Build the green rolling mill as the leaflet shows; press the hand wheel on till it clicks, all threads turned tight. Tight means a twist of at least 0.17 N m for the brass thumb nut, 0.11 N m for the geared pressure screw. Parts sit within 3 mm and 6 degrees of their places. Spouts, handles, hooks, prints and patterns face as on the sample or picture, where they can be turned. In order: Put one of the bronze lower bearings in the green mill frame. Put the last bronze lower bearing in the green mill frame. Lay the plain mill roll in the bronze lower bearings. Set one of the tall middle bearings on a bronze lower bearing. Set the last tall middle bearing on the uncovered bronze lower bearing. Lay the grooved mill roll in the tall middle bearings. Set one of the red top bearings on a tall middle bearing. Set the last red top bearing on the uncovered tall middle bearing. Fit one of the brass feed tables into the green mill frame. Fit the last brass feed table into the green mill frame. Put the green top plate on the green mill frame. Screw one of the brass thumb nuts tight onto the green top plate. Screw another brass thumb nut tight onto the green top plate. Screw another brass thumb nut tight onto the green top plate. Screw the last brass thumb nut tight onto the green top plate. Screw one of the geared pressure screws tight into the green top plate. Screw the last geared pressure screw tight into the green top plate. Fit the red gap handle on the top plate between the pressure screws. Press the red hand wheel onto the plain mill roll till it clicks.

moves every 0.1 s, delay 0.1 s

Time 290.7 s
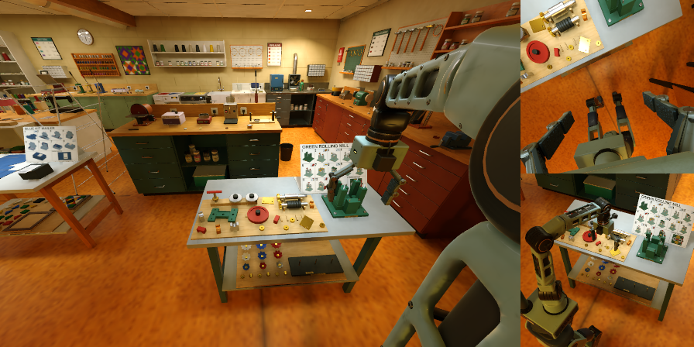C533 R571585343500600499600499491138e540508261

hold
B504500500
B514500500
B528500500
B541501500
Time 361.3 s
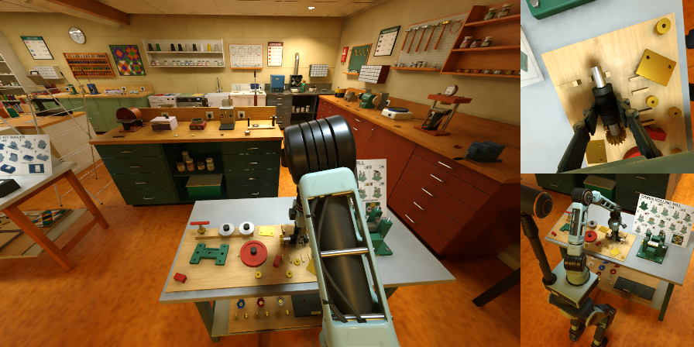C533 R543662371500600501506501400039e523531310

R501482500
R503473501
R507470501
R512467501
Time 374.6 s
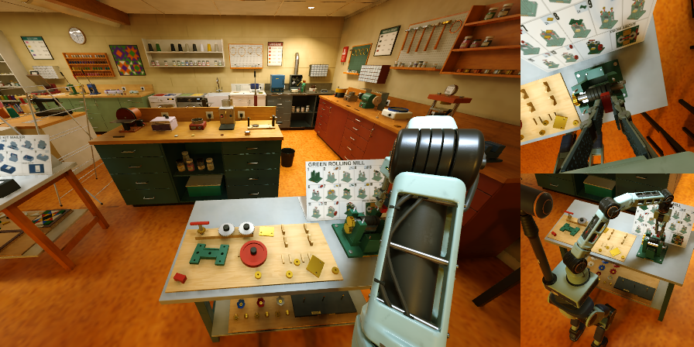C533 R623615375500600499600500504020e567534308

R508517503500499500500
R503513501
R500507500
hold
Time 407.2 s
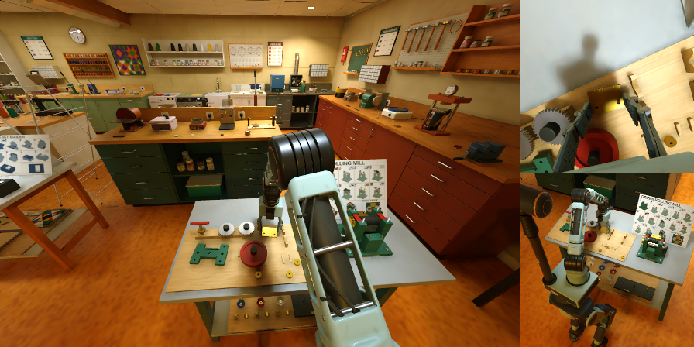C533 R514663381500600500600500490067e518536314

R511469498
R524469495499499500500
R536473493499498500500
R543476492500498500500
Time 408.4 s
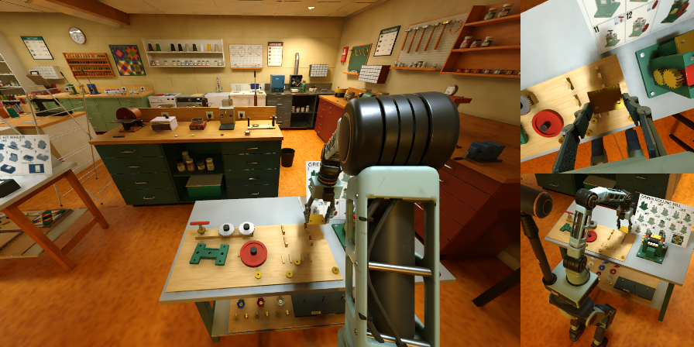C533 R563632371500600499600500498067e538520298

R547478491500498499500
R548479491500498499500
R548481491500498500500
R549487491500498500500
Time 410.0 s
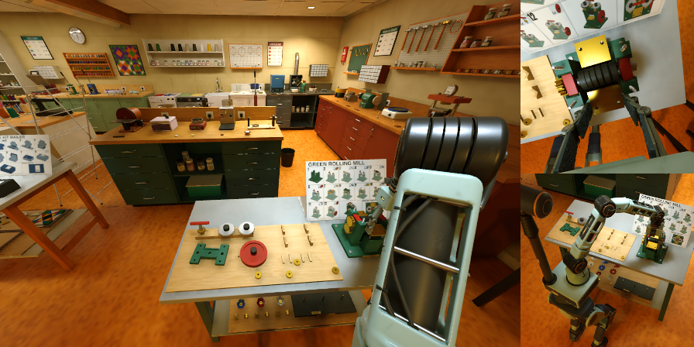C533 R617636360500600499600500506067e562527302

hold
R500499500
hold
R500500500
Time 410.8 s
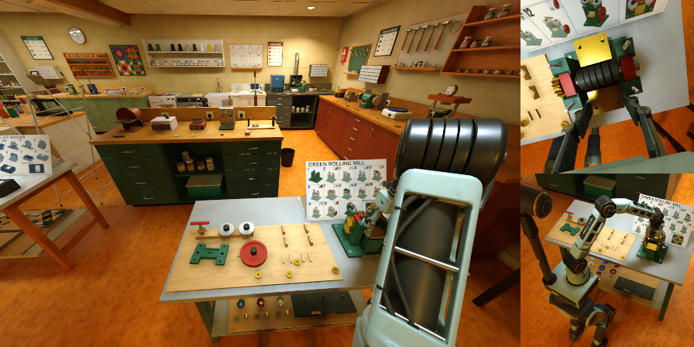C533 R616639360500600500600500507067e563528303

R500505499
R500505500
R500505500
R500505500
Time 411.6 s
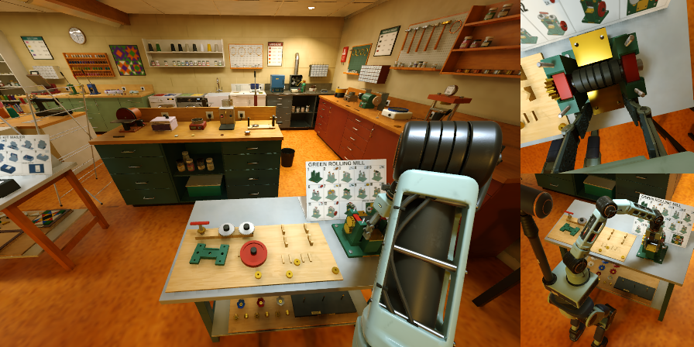C533 R616643360500600500600500507067e564529304

hold
hold
R500499500
R500493500
R500486500
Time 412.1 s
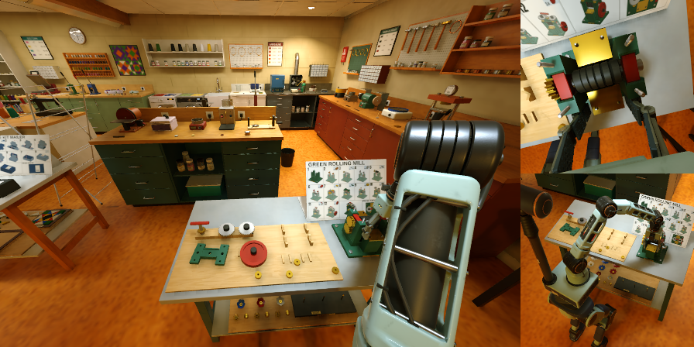C533 R616643360500600501600500507077e564529304

R500476500
R499467500e491492492
R496463500499498500500
R489465499499497500476
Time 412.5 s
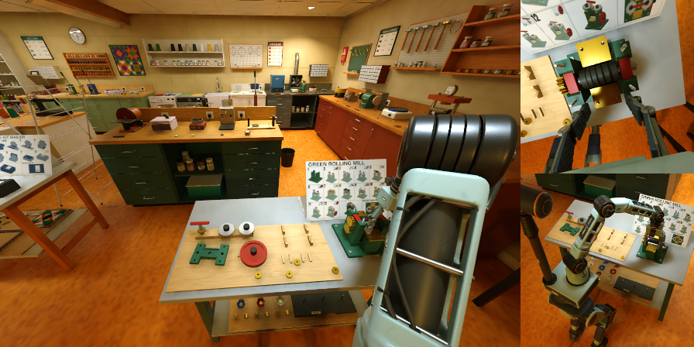C533 R616633360500600501600500506077e561526301

R475474499500494500500
R459484498500490500500
R450491499500488499500
R447497498499487499500
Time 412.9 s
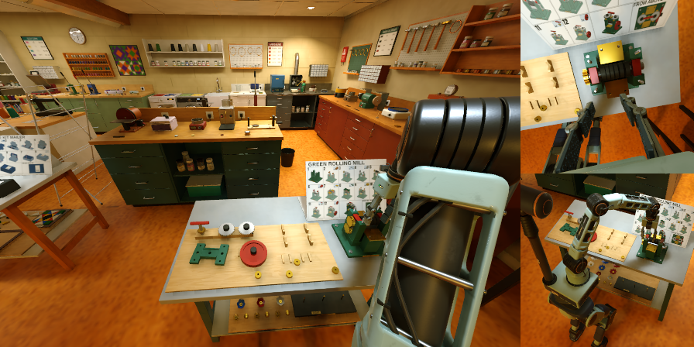C533 R606621360500600501599499516053e554520294

R446504498499487500500
R447510498499487500500
R446512498499487500500
R447512498499487500500
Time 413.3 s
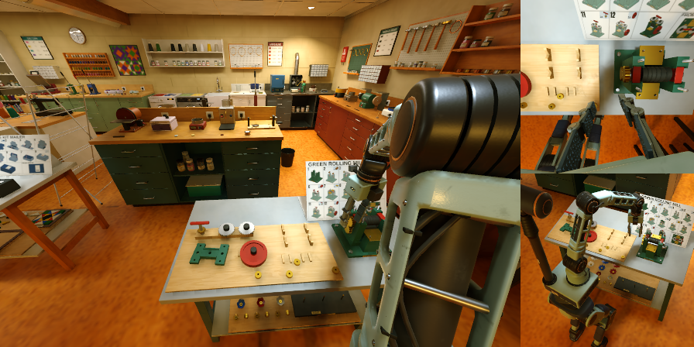C533 R582622359502600501593498535053e546515286

R447512498499487500500
R446512498499487500500
R447511498499487500500
R447512498499487500500
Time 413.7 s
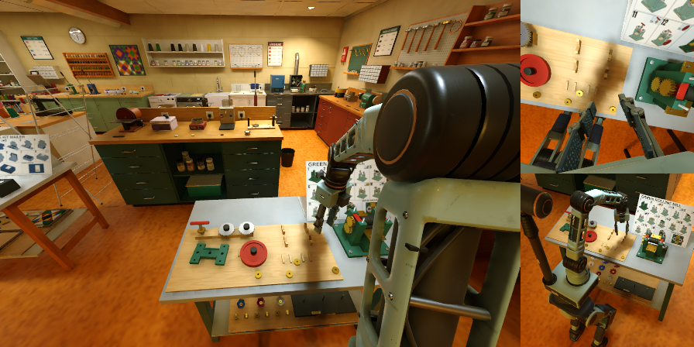C533 R559627358503600500585498553053e540513284

R448512498499487500500
R447512498500487500500
R447512498500487500500
R446512498499487501500
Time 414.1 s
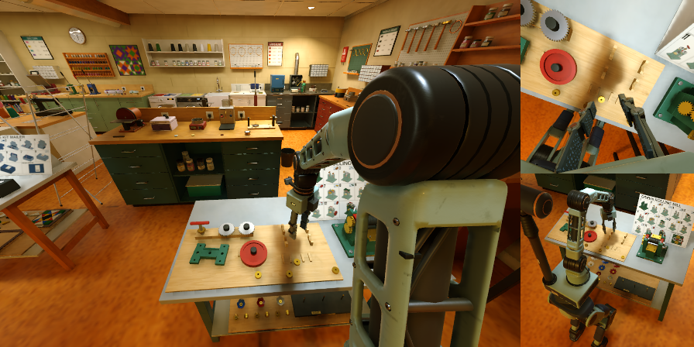C533 R535632357504600499572498569053e535514284

R447512498499487501500
R448512498500487500500
R447512498500487500500
R447512498499487500500
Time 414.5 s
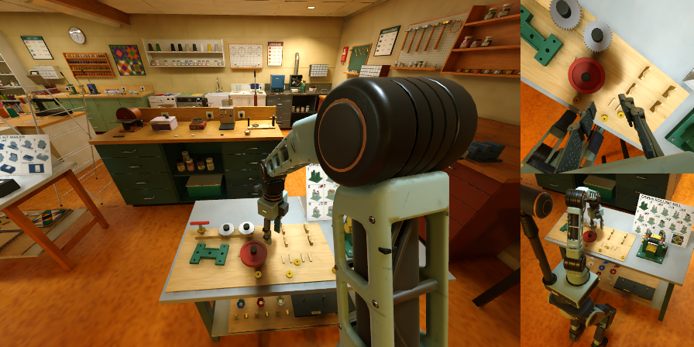C533 R512638357505600499557498582053e528516289

R447512498499487500500
R447512498500487500500e475511512
R448512498500487500500
R448511498500487500500
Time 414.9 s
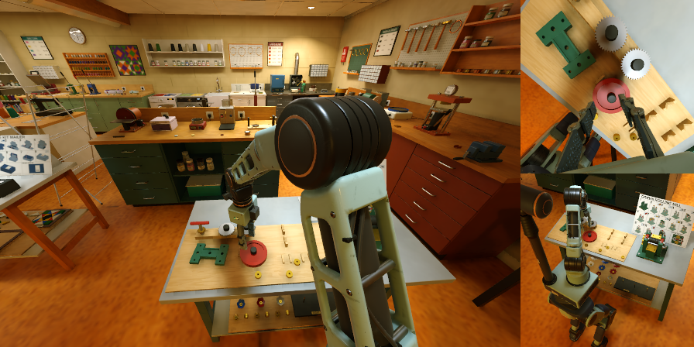C533 R488643356506600499539499592053e518521295

R446512498499487500500
R448512498499488500500
R452511498500488500500
R458509498500490501500
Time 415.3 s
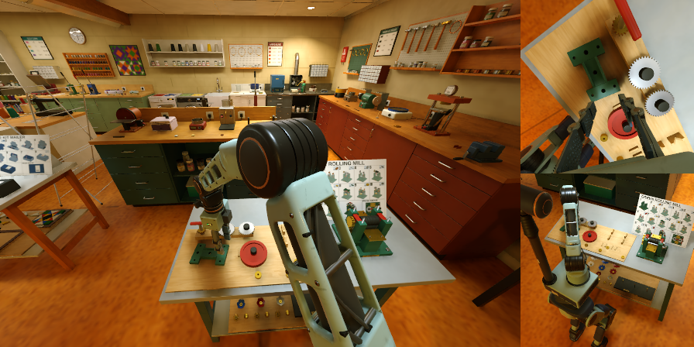C533 R465649355507600499520500598053e507529301

R470506499500493501500
R483504500500496501500
R492501500500498501500
hold
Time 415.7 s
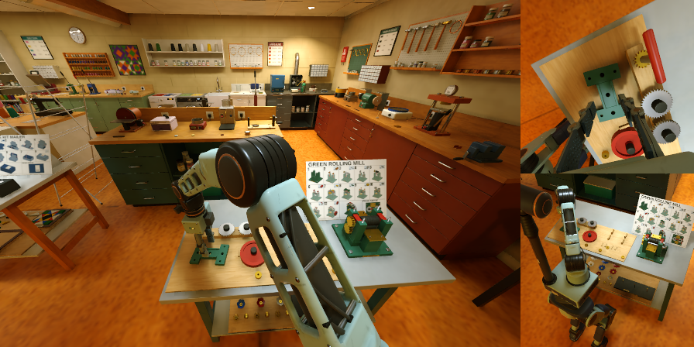C533 R451652355507600499509500600053e500535304

hold
hold
R500504501
R500510502
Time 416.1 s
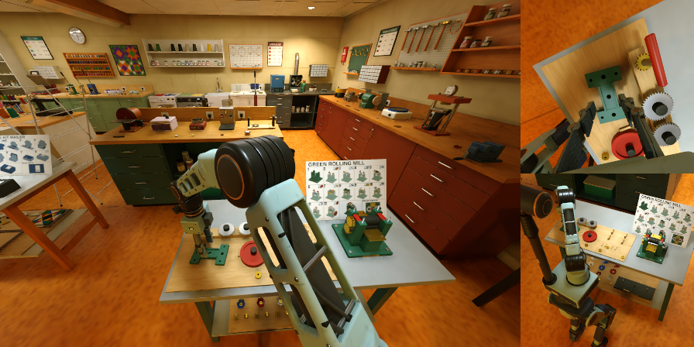C533 R451652355507600499509500600053e500535304

R501516503
R501518503
R501518501
R500515501501500500500
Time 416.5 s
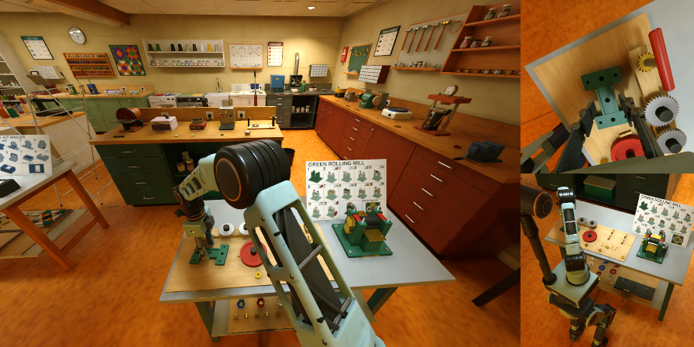C533 R451658356507600499509500600053e498538306

R501510500
R501505500
R500502500
hold
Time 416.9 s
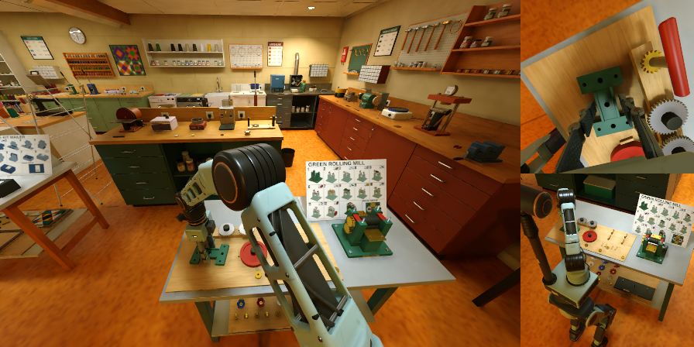C533 R451663356507600500509500600053e497540307

hold
R500499500500500500474
hold
R500500500
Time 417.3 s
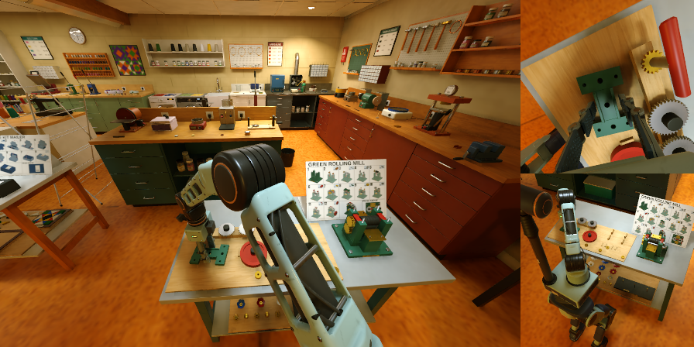C533 R451663356507600500509500600051e497540307

hold
hold
hold
hold
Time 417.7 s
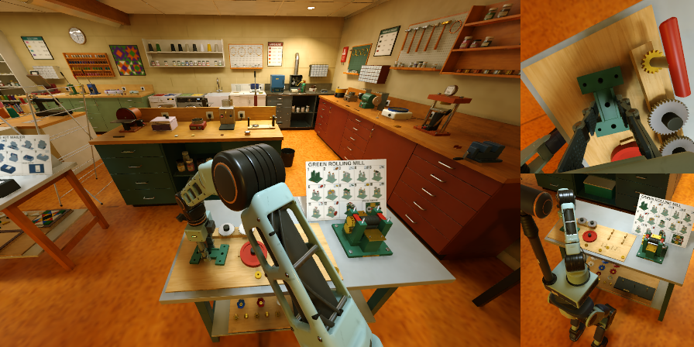C533 R451663356507600500509500600040e497540307

hold
R501496500
R502490500
R507480501
R514474502
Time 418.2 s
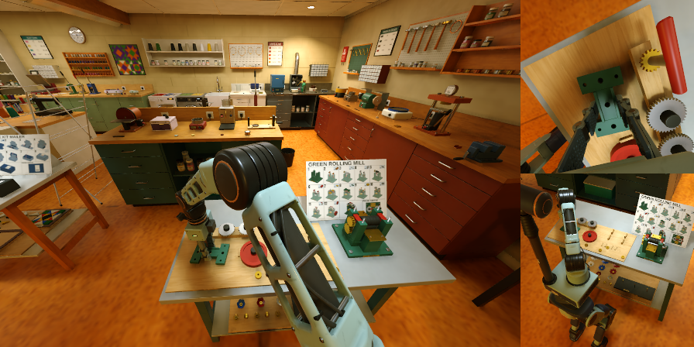C533 R452662356507600500509500600040e498539307

R526473504500499500500
R537477505500499500500
R543482505500499501500
R543485505
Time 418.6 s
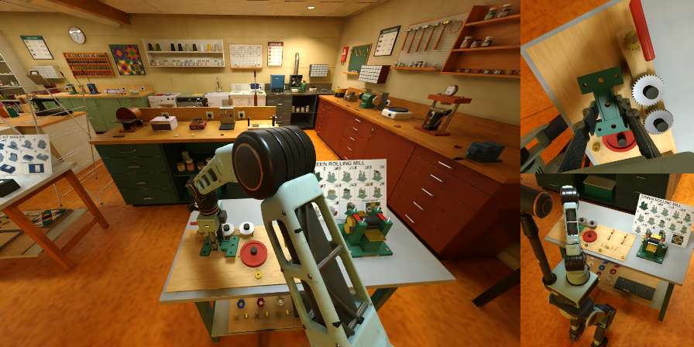C533 R465651358506600500507500600040e506531303

R544486506500499500500
R545485506
R544486505500499500500
R543486505500498500500
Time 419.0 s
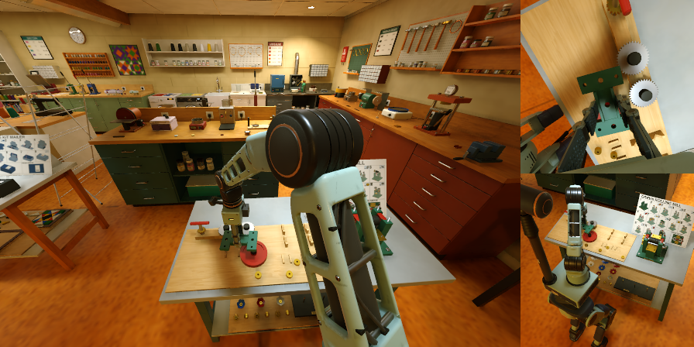C533 R482646360505600500506500600040e518525300

R545486506
R543485506500499500500
R544486505
R544486505500499500500
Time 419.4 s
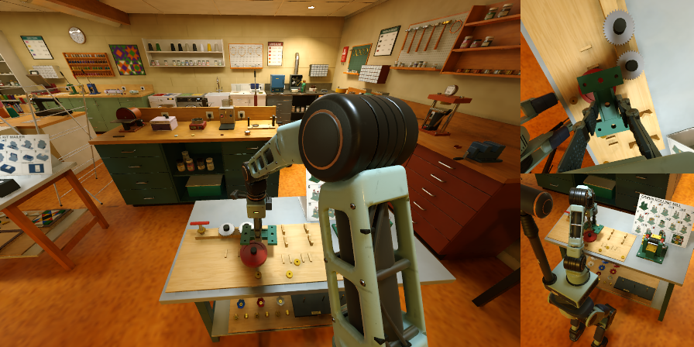C533 R501641362504600500504500600040e528520296

R545486505
R544486506500499500500
R544486506
R543486506500499500500
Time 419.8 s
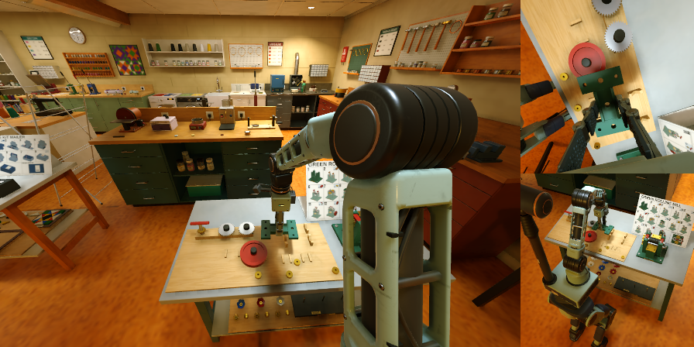C533 R523635365503600500502500600040e535518293

R545485506500498500500
R543486505
R543486505
R545485506501499500500
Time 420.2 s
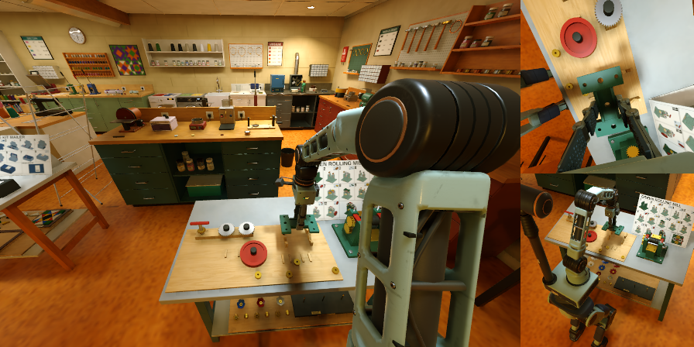C533 R543630367502600499500501600040e542517291

R544486505e509501500
R544486505500499500500
R544486506500499499500
R544486506500499499500
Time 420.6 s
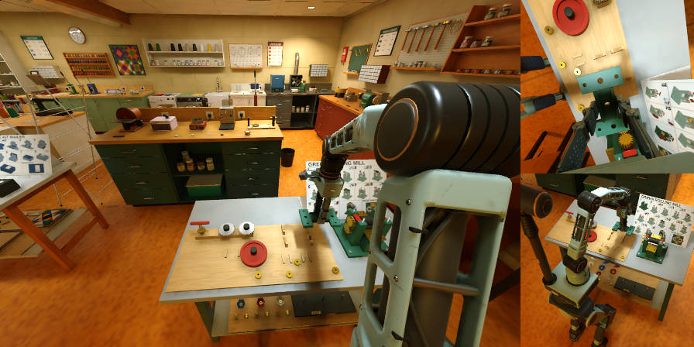C533 R560625369501600500498500600040e547517291

R545486505501498500500
R544488505
R545489506500499500500
R545490506500499500500
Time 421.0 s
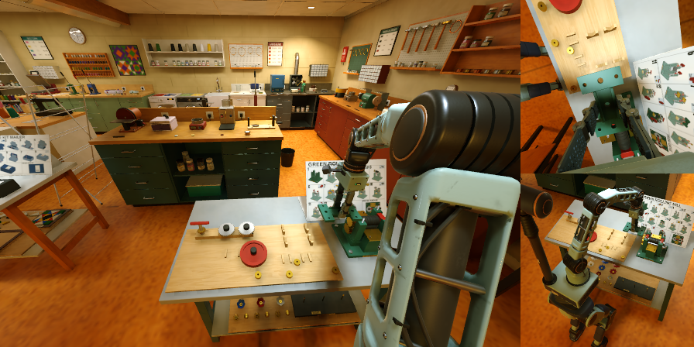C533 R582620372501600500496500600040e553519293

R545492505
R543493505501499500500
R539494505
R532497504
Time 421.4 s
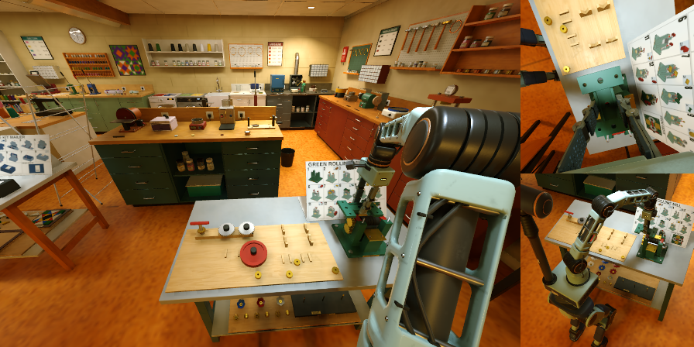C533 R601617374500600500494500600040e562524298

R519501502
R509504501500499499500
hold
R500499500500500500500
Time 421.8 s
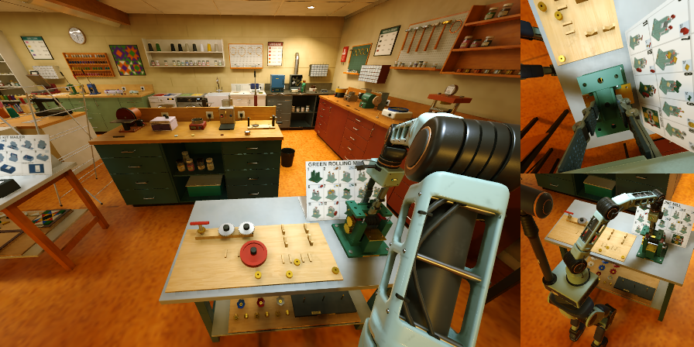C533 R609619375500600500493500600040e567528300

hold
hold
R502498500
R505498499
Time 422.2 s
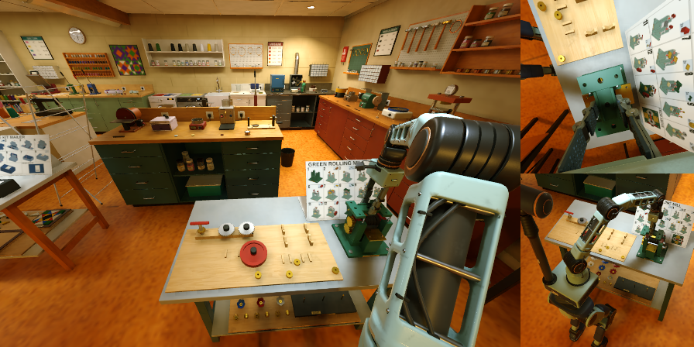C533 R609619375500600500494500600040e567528301

R508499499
R509499499
R509500499
R509501499500500501500
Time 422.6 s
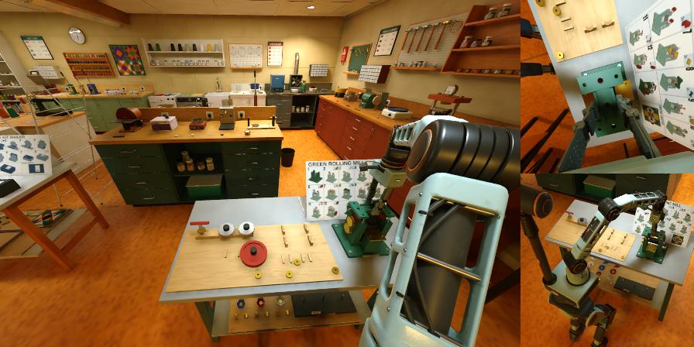C533 R612620375500600500494500600040e569529301

R507501500
R504502500
R500503499
R499504499
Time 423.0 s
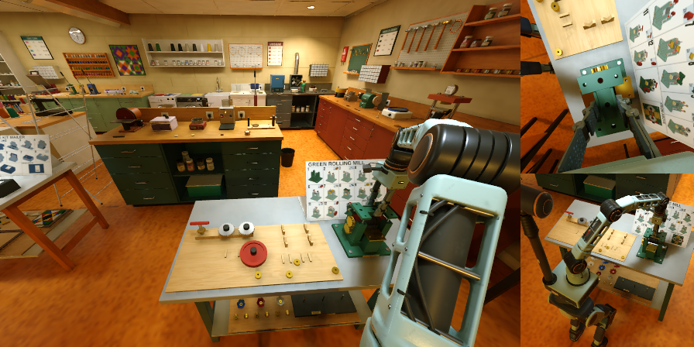C533 R615622375499600500494500600040e571531302

R500507500
R500510500
R500509500
R500505499
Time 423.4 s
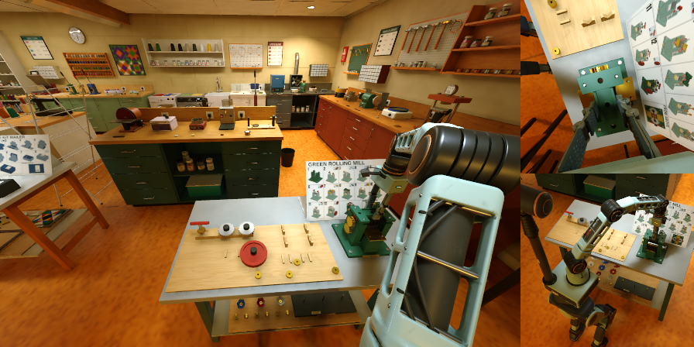C533 R615626375499600500494500600040e571532303

R499501499
hold
hold
hold
R500500500500501500510
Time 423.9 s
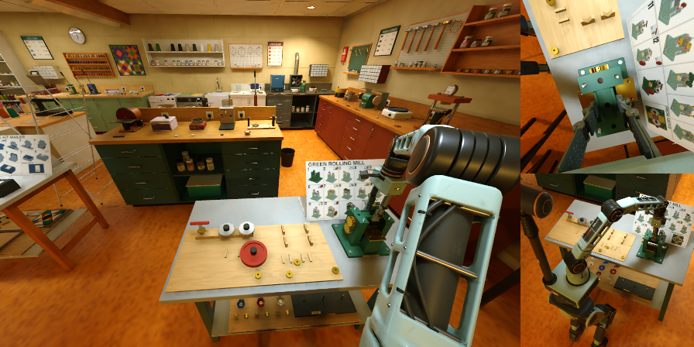C533 R615628375499600500494500600040e571532303

R500500500500501500508
hold
hold
R500497499
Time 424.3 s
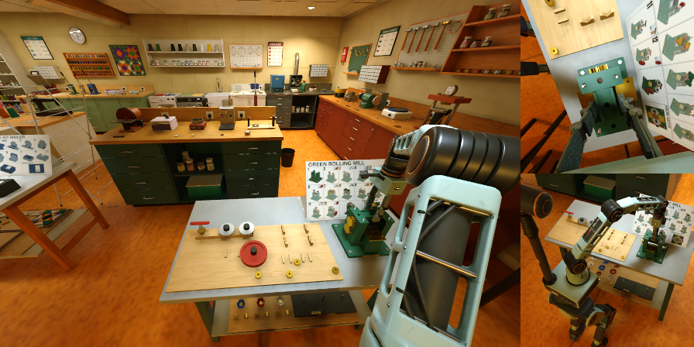C533 R615628375499600500494500600048e572532304

R500490499
R495482498500499500500
R487476495
R474480491500499500489
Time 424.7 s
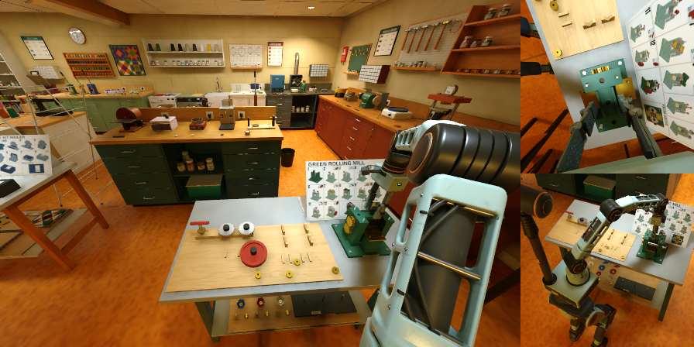C533 R614624375499600500494500600048e570531302

R460492486500498500500
R452504483500497500500
R449511482500497500500
R450514482
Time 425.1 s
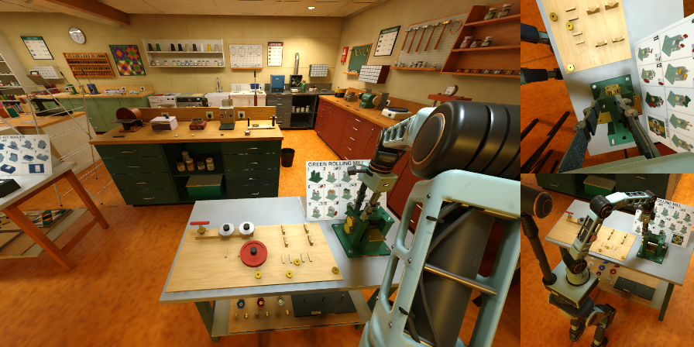C533 R596620368500600500490499600037e562522294

R451517483499498501500
R451518483499497501500
R451518482500497500500
R450518482500498500500
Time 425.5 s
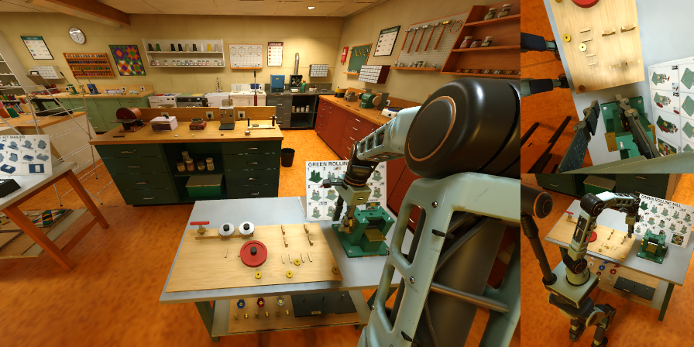C533 R574628361500600500487500599037e553516287

R450517482500498501500
R451518483499497501500
R452518483499497500500
R452518483500498500500
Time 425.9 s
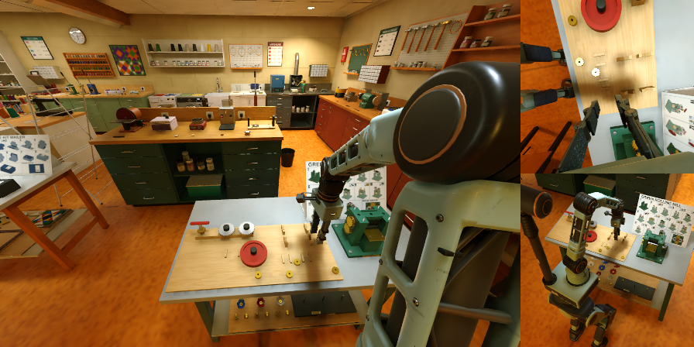C533 R552636353500600500483500599037e546514283

R450518482500498501500
R452517483500498501500
R452517483500497501500
R451518482500497500500
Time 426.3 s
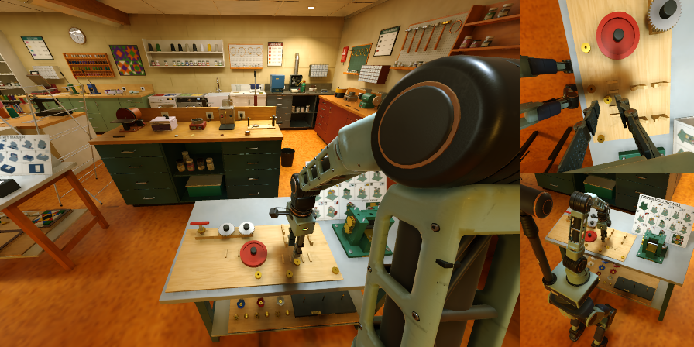C533 R533643347500600500480500598037e541513282

R450518482500497500500
R452517483
R455516484500498501500
R465513488
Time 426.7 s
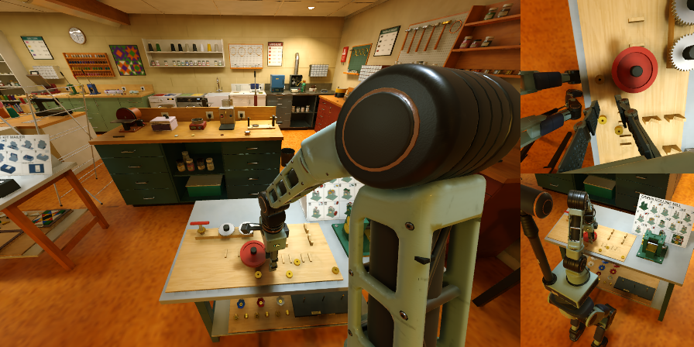C533 R509652338501600501476499597037e534514285

R478508492499499501500
R488504496
hold
hold
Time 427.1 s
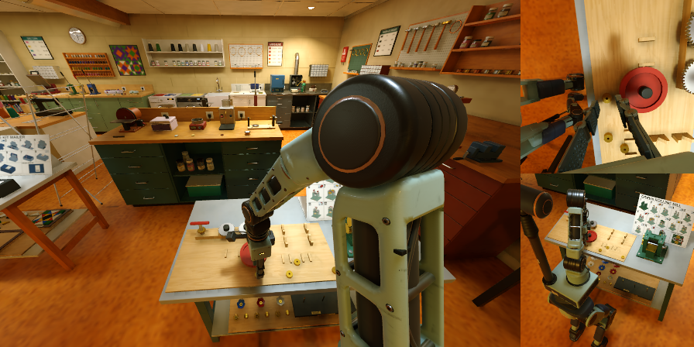C533 R501655335500600500475500597037e529516288

hold
R500500500
R500501500
R500506500
R500511499500499500500e493504506
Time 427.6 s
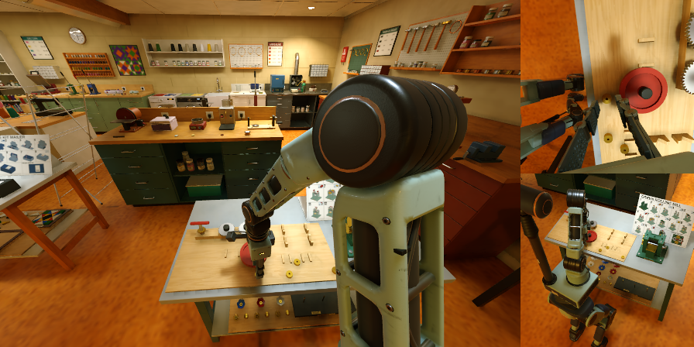C533 R500655335500600500475500597037e529516289

R499515499e492505509
R499517500
R500513500
R500507500
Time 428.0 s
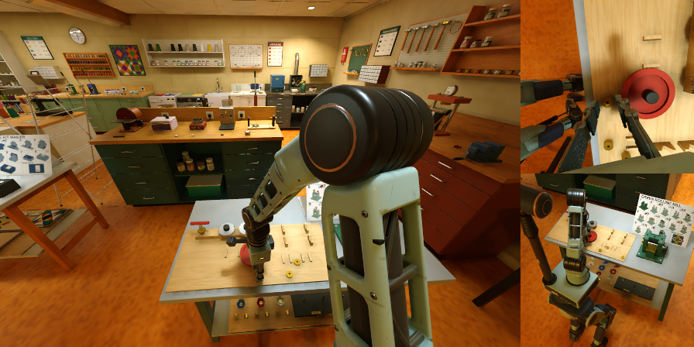C533 R500660335500600500474500597037e527518293

R500502500
hold
R500500500500500500478
hold
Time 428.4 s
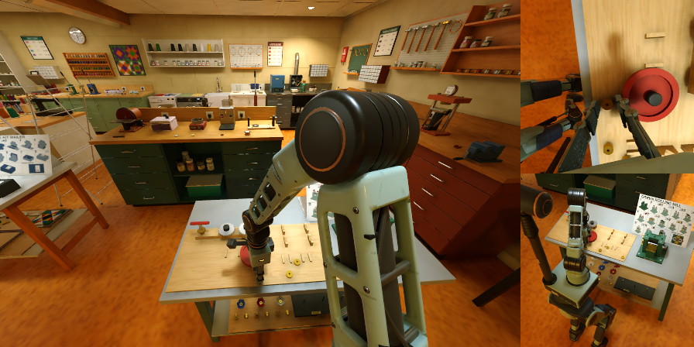C533 R500663335500600500474500597037e526519294

R500501500
hold
hold
hold
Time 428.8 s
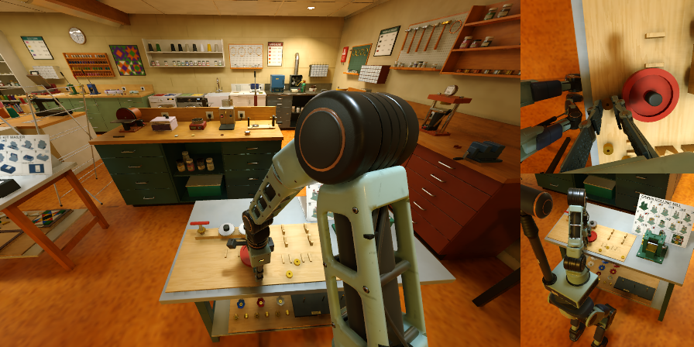C533 R500663335500600500474500597023e526519294

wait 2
R501494500
R502487500
R506478502
R514472506
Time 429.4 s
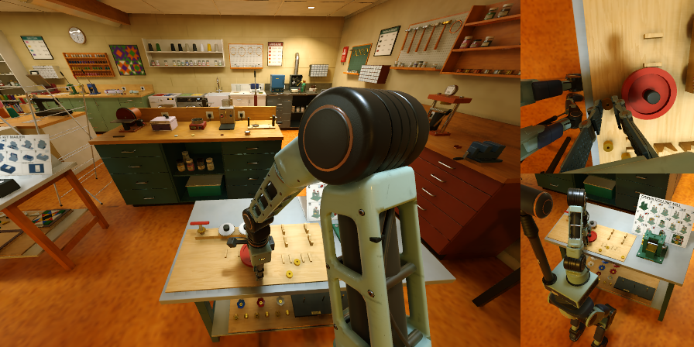C533 R501661335500600500474500597022e527518292

R527473511500499500500
R538478515
R544481518500499500500
R546483518
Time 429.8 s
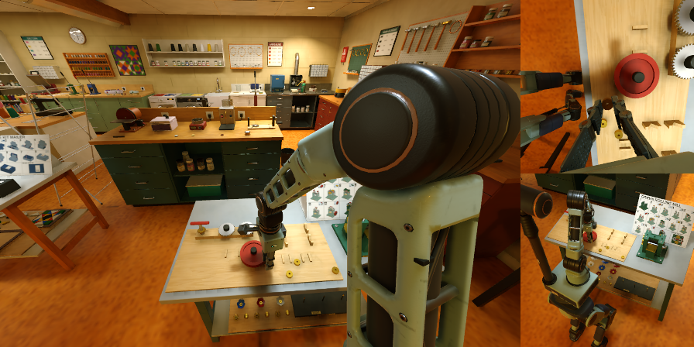C533 R512649339499600500473500596022e534514284

R546484518500499499500
R547484519
R546484519500499499500
R547484519
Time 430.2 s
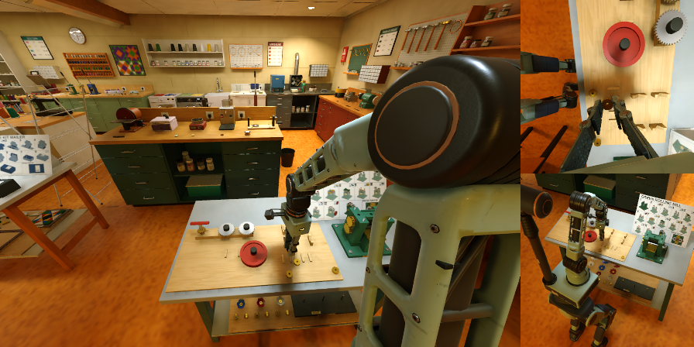C533 R529643346499600500472500596022e540513282

R547484518501499499500
R547484519
R545484518500499500500
R547484519
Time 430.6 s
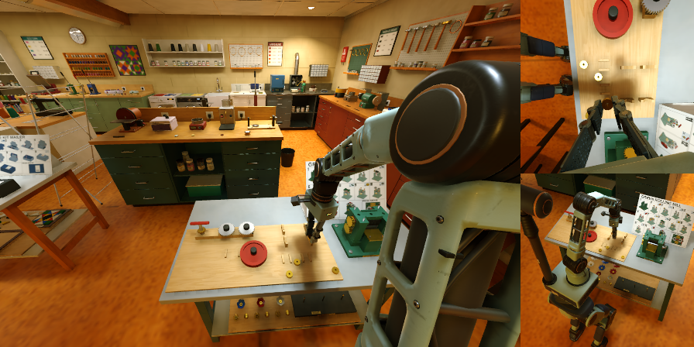C533 R550635354499600500470500595022e546514283

R546484519500499499500
R546484519501498499500
R547484519
R546485518500499500500
